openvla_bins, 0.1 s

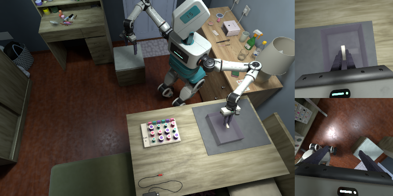R -146 -442 1561, 1 50 86, -62 -68 40, 128. L 610 202 1344, 9 78 62, -97 20 -11, 16. Base. Camera 1375, -1 -50 -86

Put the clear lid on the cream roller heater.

128 128 128 128 128 128 255 127 124 121 128 129 129 16 128 128 128
